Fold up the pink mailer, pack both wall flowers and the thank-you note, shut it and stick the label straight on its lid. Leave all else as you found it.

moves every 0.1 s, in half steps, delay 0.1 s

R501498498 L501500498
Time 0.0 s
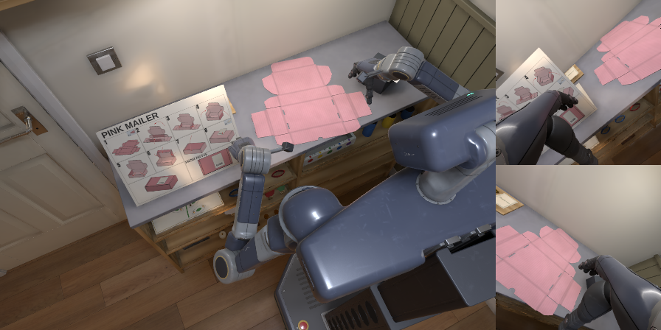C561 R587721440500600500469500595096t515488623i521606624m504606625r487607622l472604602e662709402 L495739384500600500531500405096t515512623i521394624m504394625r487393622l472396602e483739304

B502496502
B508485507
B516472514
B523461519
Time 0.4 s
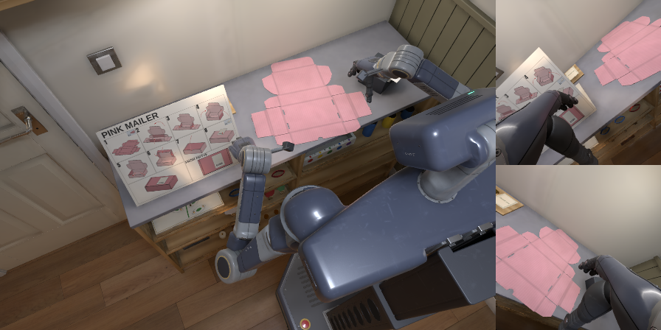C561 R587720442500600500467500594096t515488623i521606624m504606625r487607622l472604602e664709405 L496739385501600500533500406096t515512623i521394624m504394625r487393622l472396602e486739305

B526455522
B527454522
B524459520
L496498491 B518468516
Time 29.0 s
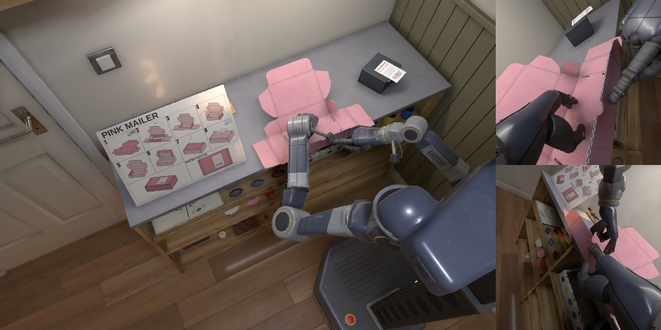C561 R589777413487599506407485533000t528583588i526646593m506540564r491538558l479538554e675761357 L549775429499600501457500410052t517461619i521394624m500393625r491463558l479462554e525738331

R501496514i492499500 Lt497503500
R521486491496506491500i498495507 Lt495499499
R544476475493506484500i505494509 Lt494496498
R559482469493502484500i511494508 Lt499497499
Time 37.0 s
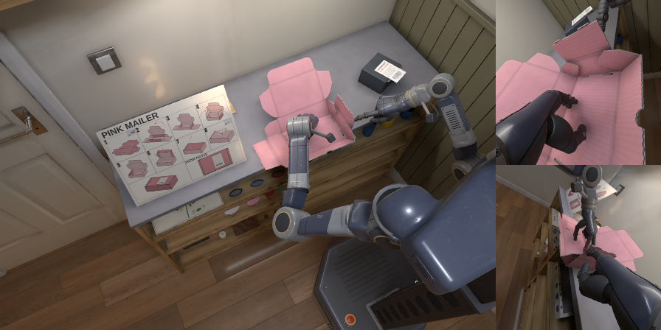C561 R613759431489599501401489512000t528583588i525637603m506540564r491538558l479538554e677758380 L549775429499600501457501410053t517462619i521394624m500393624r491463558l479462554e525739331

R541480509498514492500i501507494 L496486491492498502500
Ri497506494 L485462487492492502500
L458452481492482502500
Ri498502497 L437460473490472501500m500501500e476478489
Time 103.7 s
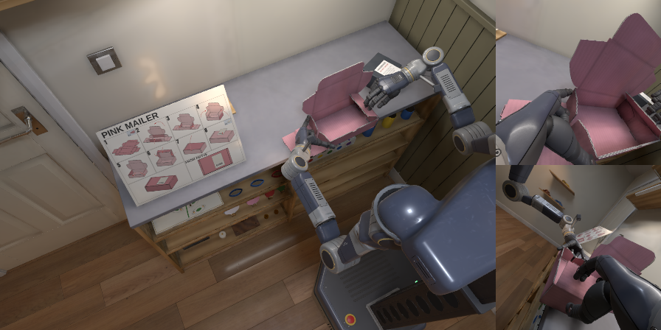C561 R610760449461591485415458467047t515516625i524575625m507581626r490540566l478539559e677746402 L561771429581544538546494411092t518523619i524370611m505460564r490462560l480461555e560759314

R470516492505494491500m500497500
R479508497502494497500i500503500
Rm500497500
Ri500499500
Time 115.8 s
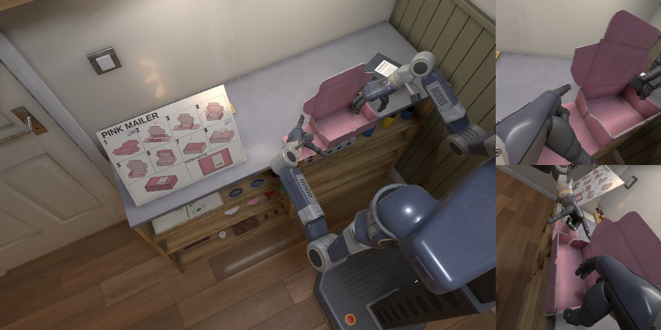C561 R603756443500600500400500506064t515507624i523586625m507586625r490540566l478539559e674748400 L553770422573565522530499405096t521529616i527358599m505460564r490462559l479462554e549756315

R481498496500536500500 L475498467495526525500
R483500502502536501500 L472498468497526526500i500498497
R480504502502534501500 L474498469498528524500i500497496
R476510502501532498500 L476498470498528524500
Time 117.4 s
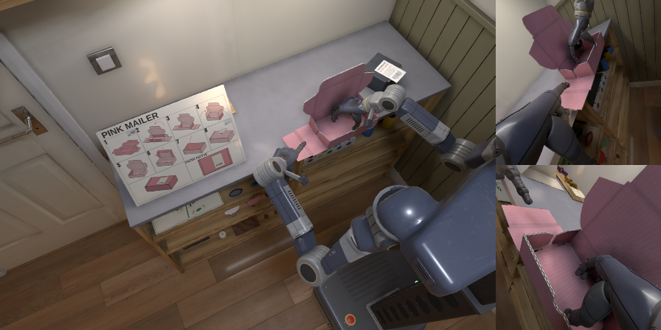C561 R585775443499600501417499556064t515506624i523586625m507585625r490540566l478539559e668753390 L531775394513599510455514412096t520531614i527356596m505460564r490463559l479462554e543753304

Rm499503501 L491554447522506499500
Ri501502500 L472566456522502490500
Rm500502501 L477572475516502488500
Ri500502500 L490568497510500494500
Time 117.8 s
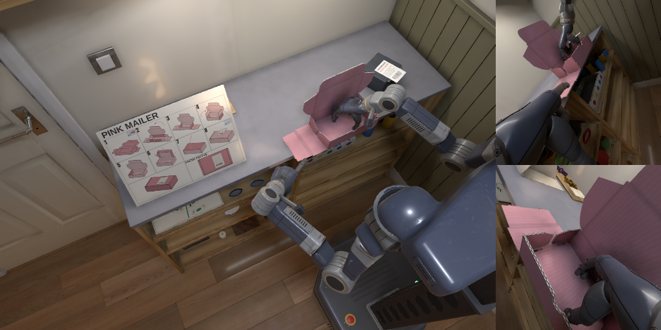C561 R585774442499600501417499556064t515507624i524586626m506586625r490540566l478539559e668753391 L529786384514596525451529418096t520531614i527356597m505460564r490463559l479462554e560758301

L501542523504500498500
Rm500503501 L504508541e469492498
L502476536e465490496
L502454524496500502500
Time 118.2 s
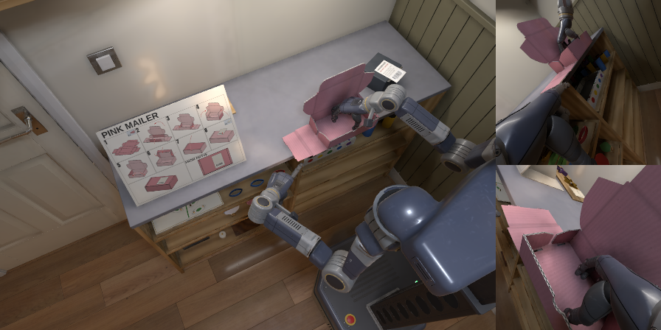C561 R585774443499600501417499556064t515507624i524586626m506586625r490540566l478539559e668753391 L528795387518594530452534419096t520531614i527356597m505460564r490463559l479462554e559758302

Ri501503499 L503440518495502504500
L507436516495502504500i498499499
L514436515494502503500i497499499
Ri500499500 L521438519494504503500i496498498
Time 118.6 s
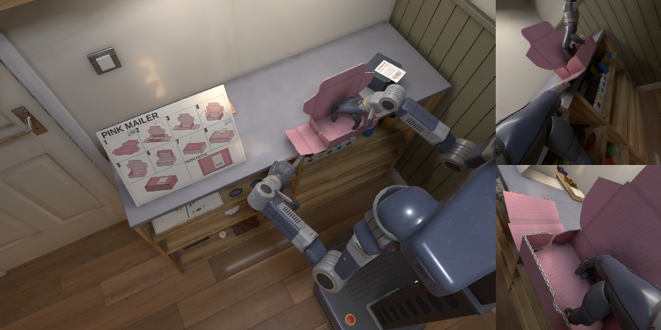C561 R585774443500600501417499556065t515507624i524588625m506586625r490540566l478539559e668753391 L529784391515595526450531419096t520531614i528357598m505460564r490463559l479462554e552756302

Rm500504501 L529440521494504503500i497497497
L535446523493504505500i499497496
Rt500501500i499499500 L542454524493504505500i502497495e465486510
L547462527493504505500i506496494
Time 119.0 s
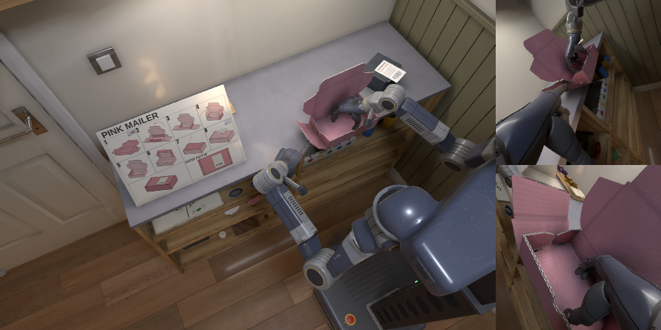C561 R585774443500600501417499556065t515507624i524587625m506586625r490540566l478539559e668753391 L533772395514597521447525419096t520531614i524356597m505460564r490463559l479462554e545754303

Rm500505501 L551472527494504503500i509496494
L553480528494504503500i510496494
L555490529494504506500i508496494
Ri500499501 L555500529494504506500i503496494
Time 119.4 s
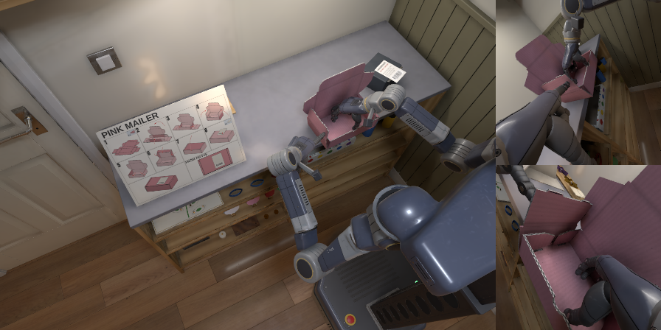C561 R585775443500600501417499556065t515507624i524587625m506586625r490540566l478539559e668753391 L543765400511598515444519419096t520531614i529355595m505460564r490463559l479462554e539751308

L551508527493504505500i497496493
L548514525493504505500i491496493
Rt500501501 L530512517i488497494
Rm500505501 L507504504i488497494
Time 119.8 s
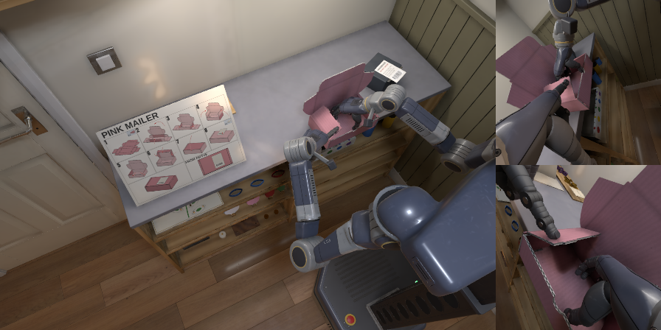C561 R585774443499600501417499556065t515507624i524587626m506587625r490540566l478539559e668753390 L555766406507599509441511420096t520531614i529351589m505460564r490463559l479462554e537750314

L477488484502500501500i493497495
L454472467503500499500i501499498e490494473
Rt500504500m500499500 L445466459501494498500i511502504e485490470
Rt500510500i500497500m500495500r500500498l501501498 L443464458497488501500i511509513e487490474
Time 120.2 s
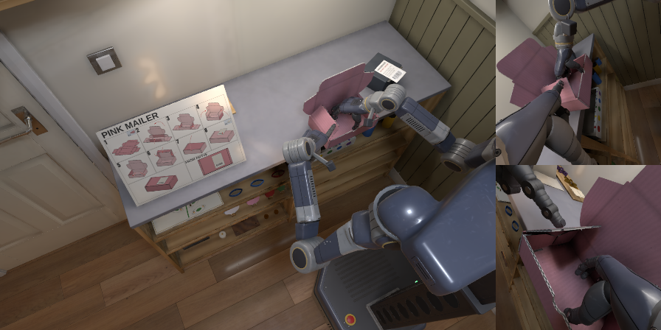C561 R585774443500600501417499556065t515507625i524587626m506587625r490540566l478539559e668753391 L553764404507599510441512420096t520531614i518348584m505460564r490463559l479462554e537750311

Rt501517499i499493500m500492499r500500497 L444464461493484505500i511511515e483486481
Rt501518499m500491499l501501497 L448468466490482506500i510513514e479484484
Rt501516499m500495500r500500497 L468480479494486503500i502507507
Rt501511499i500493499m500501500r500500497l500500498 L490494494i496499499
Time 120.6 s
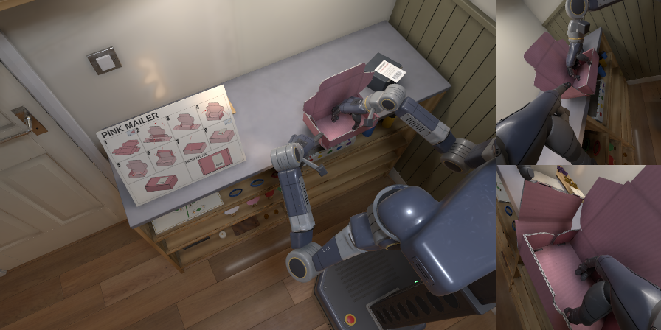C561 R585774442500600501417499556061t515508625i524587626m506580624r490540564l479540557e668753391 L539755394504600508450509414096t520531614i533359600m505460564r490463559l479462554e533747306

Rt501507500i500495500m500504501l500500498 Li493495495
Rt500504500i500496500m500504500r500500497l500500498 Li495495495
Rt500503500i500498500m500504500r500501498l500501498
Rt500502500i500499500l500501499
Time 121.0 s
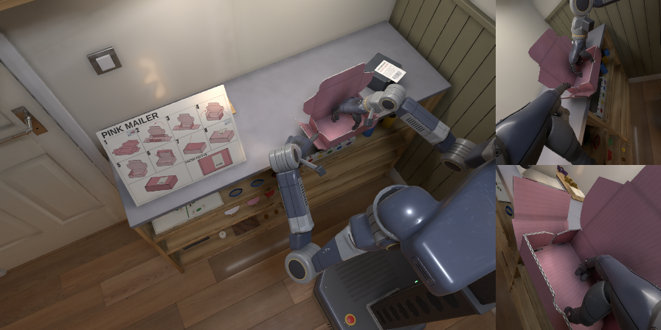C561 R586775442500600500417499556059t515509624i524586625m506580625r490540561l479540555e668753391 L538755393503600507452508413096t520531614i529358599m505460564r490463559l479462554e533747306

Rr500501501l500500501 Li499501501m500500501
Rm500502501 Lt499496502i499509510m500502512
Rr500500502l501499502 Lt497490506i498519518m500489541r500500501l500500501
Lt496484508i498528522m500459557r500499503
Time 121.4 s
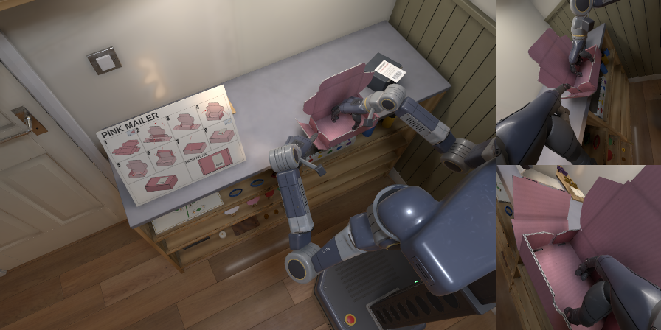C561 R585775443500600501417499556061t515508624i524585625m506583625r490541561l478540555e668753391 L538755393503600507452508413096t519529615i526361603m505462571r490463559l479462555e533747306

Lt496485507i498527517m501435547r500498506l500499504
Lm501443522
Li499509504m500469504
Lm500488499
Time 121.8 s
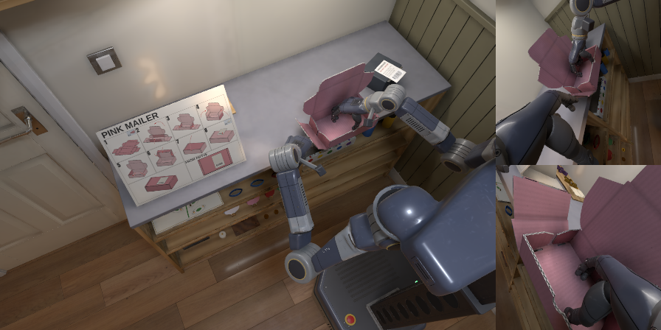C561 R585775443500600501417499556061t515508624i524585625m506583625r490541562l479540556e668753391 L538755393503600507452508413096t515513623i524393624m506400626r490461564l478462558e533747306

Lr500499501l501499501
Rt500501501r500500501l500500501 L497502505504506498500t500491501i500509501m500509499r500499501
Ri500500501 L487506515511518493500t500488502i500512501m500512500
Rm500502501 L481508521516526488500t500487501i500513500m500512500
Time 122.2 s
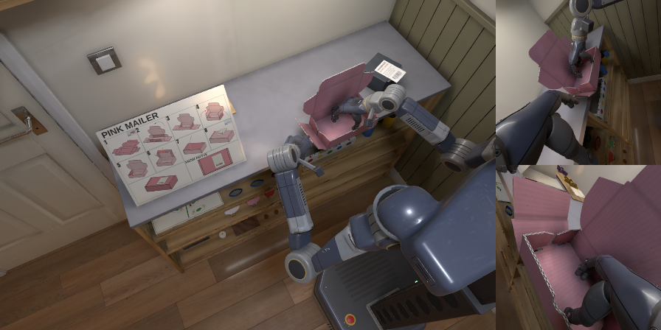C561 R585775443500600501417499556061t515508624i524585625m506583625r490541562l479540556e668753391 L537755394505599509449510415094t515508624i523399625m506399625r490460566l479461559e533747306

Rr500500501l500500501 L481510526517528487500t500487500i500511500m500512500
Ri500501500 L482510527518528485500t500489500i500512500m500512500
Rt500500499m500502500r500500501l500500501 L481510529518528485500t500488500i500513500m500512500
Rt500499500r500500501 L485510531516528484500t500496500i500502500m500501500
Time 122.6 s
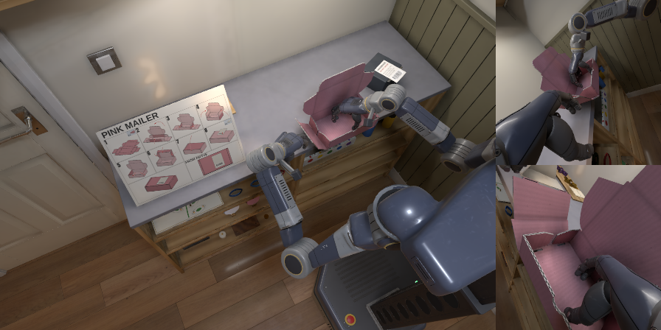C561 R585774443499600501417499556061t515508624i524585626m506584625r490541563l479540557e668753391 L533757400519596519434527430063t515493624i523415625m506415625r490460566l479461559e530745309

Rl500500501 L488512532517526482500t501483499i500507500m500507499r500500498l500500498
L490514533515526481500t500497500i500503500m500504500r500500501l500501500
Rr500500501 L489514535513526482500t500497500r500500501
L503506534511520485500t500492499i500506500m500505500r500500501l500500501
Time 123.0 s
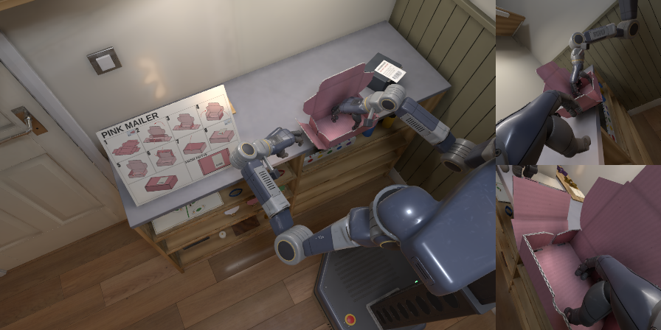C561 R585775443499600501417499556062t515508624i524585625m506584625r490541564l478540558e668753390 L531759406534591525427542446045t515481624i523422625m506421625r490460565l479461558e526742317

L531496531506510494500t500501500i501500500m500501500
L549490528i500499500e506504510
Rt500501500 L556488527i500497500e506506506
L556488527
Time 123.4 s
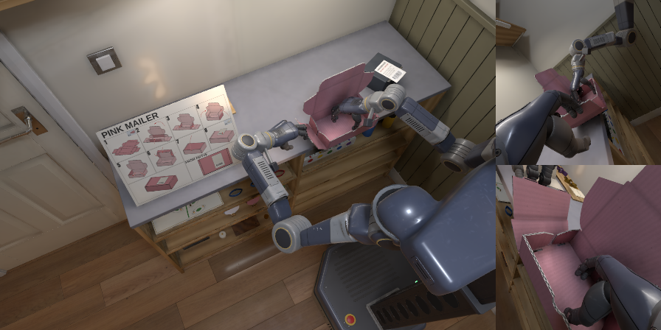C561 R585774443499600501417499556062t515508624i524585625m506585625r490541565l478540558e668753391 L538758414542587525425549456044t515482624i524423625m506423625r490460566l479461559e525740325

L556492527m500499500
L556496527
L556498527
L554504526498500503500m501501501
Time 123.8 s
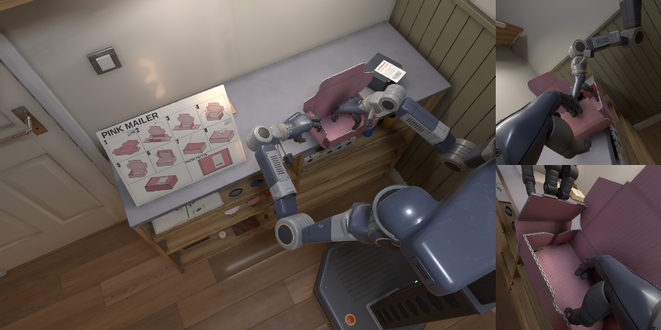C561 R585775443499600501417499556062t515508624i524585625m506585625r490541565l478540558e668753390 L549756420542587526425549456047t515484624i524422625m506422625r490460566l479461559e527741327

L551510527495500509500
L546520524493500512500e500494516
L539526520491498516500
L533526519491500516500m499500499
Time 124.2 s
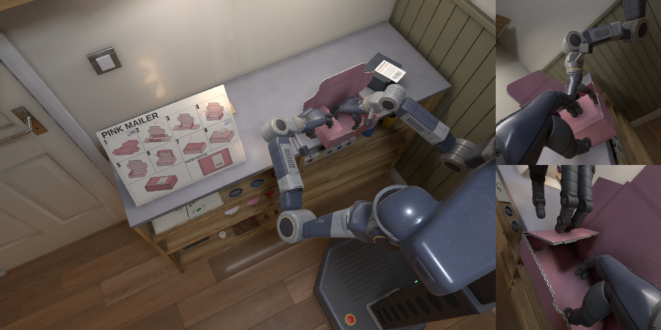C561 R585775443499600501417499556062t515508624i524585625m506585625r490541565l478540558e668753390 L559759425536591522422542454045t515484624i524424625m507423626r490460566l479461559e529741331

L528518520494506510500
L518510517497506505500
L508504509m500498501
Lm500498501
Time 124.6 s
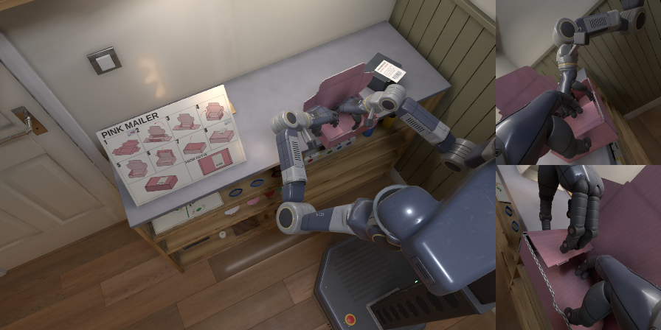C561 R585775443499600501417499556062t515508624i524585625m506585625r490541565l478540558e668753390 L564762428531594517418535454046t515484624i524422625m506423625r490460566l479461559e528739336

Lm500498501
hold
L502506501496502507500t500495500i500505500m500504500
L503516502488504521500
L506526501483504530500t500495500i500505500m500505500
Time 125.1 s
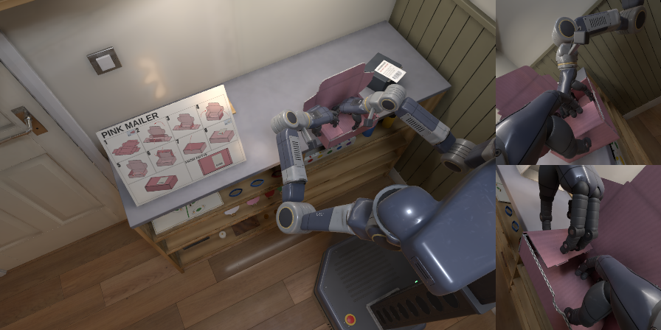C561 R585775443499600501417499556062t515508624i524585625m506585625r490541565l478540558e668753390 L564763428529594516418533454045t515483624i524423625m506422625r490460566l479461559e528739337

L506526501481504533500t500501500i500505500m500505500
L504526500483506534500t500501500i500502500m501500500
L504530500483506534500t500493499i500503500m500502500r500500499l500500499e491468536
L502524501488504525500r500500498e493474528
